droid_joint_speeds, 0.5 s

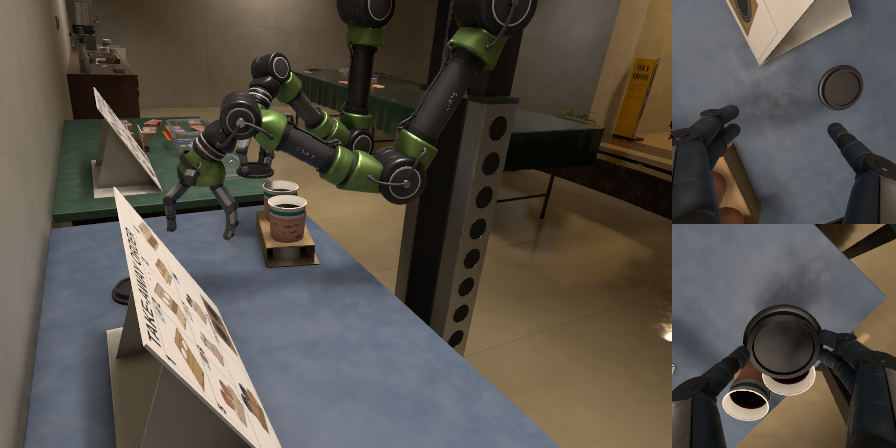R joints -6 -4 138 20 -97 157, 422 -151 185, 1 0 -100, -80 -60 0, 74, tips 0 -46 145, 12 45 147, -12 45 147. L joints -15 19 98 7 -76 158, 624 73 137, 9 10 -99, 82 -58 2, 98, tips 0 58 145, 12 -57 147, -12 -57 147. Torso joints 615. Base. Camera 838 916 520, -49 -78 -39, -86 51 6

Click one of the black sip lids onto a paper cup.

[0.00, 0.00, 0.01, 0.00, 0.00, 0.00, 0.53, 0.000, 0.000, 0.000, 0.000, 0.000, 0.000, 0.000, 0.000, 0.000, 0.03, 0.55, -1.06, 0.02, 0.46, 0.25, 0.22, 0.000, 0.000, 0.000, 0.000, 0.000, 0.000, 0.000, 0.000, 0.000, 0.000, 0.000, 0.000, 0.000]
